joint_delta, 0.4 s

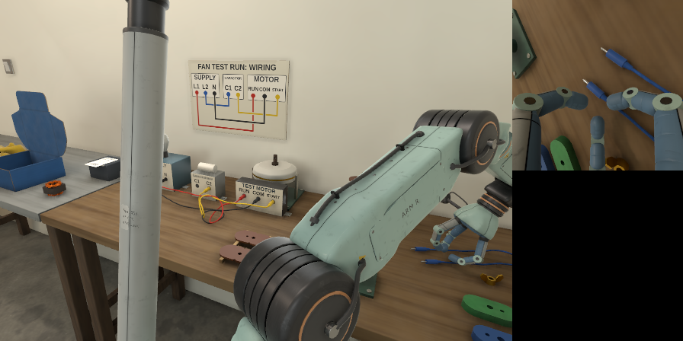R joints 33 50 58 22 92 25, 466 -237 33, -23 49 -84, 37 -76 -54, 26, tips 0 -21 133, 18 10 132, -18 10 133. Torso joints 149. Base. Camera -325 -86 489, 85 41 -34, 44 -90 1

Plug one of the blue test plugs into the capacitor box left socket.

R491493549503455492499t500500500i500500500m500500500 B500500500
